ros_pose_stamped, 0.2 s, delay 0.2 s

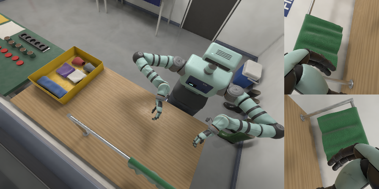R 534 -168 1000, 49 -18 -85, 76 57 32, 45, tips 12 10 104, 18 68 105, 3 68 105. L 537 161 1000, 49 16 -86, -74 60 -31, 46, tips 13 -10 105, 18 -69 105, 4 -69 105. Base. Camera 911 -119 1832, -48 -21 -85, -53 84 10
right_pose: {position: {x: 0.5336, y: -0.1683, z: 1.0005}, orientation: {x: 0.464, y: 0.844, z: 0.041, w: 0.267}}
right_gripper: {position: 0.0452}
right_thumb: {thumb_x: 0.0125, thumb_y: 0.0105, thumb_z: 0.1040}
right_index: {index_x: 0.0178, index_y: 0.0681, index_z: 0.1051}
right_middle: {middle_x: 0.0034, middle_y: 0.0685, middle_z: 0.1052}
left_pose: {position: {x: 0.5372, y: 0.1611, z: 1.0005}, orientation: {x: -0.447, y: 0.854, z: -0.042, w: 0.263}}
left_gripper: {position: 0.0463}
left_thumb: {thumb_x: 0.0126, thumb_y: -0.0099, thumb_z: 0.1048}
left_index: {index_x: 0.0180, index_y: -0.0686, index_z: 0.1054}
left_middle: {middle_x: 0.0035, middle_y: -0.0689, middle_z: 0.1055}
base: {forward: 0.0000, left: 0.0000, turn_left: 0.000}

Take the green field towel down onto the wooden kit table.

right_pose: {position: {x: 0.5469, y: -0.1817, z: 0.9996}, orientation: {x: 0.396, y: 0.863, z: 0.033, w: 0.312}}
right_thumb: {thumb_x: 0.0131, thumb_y: 0.0110, thumb_z: 0.1040}
right_index: {index_x: 0.0178, index_y: 0.0683, index_z: 0.1051}
right_middle: {middle_x: 0.0034, middle_y: 0.0686, middle_z: 0.1052}
left_pose: {position: {x: 0.5507, y: 0.1729, z: 0.9994}, orientation: {x: -0.381, y: 0.871, z: -0.037, w: 0.308}}
left_gripper: {position: 0.0466}
left_thumb: {thumb_x: 0.0128, thumb_y: -0.0097, thumb_z: 0.1048}
left_index: {index_x: 0.0179, index_y: -0.0688, index_z: 0.1054}
left_middle: {middle_x: 0.0035, middle_y: -0.0691, middle_z: 0.1055}
base: {forward: 0.0000, left: 0.0001, turn_left: 0.000}
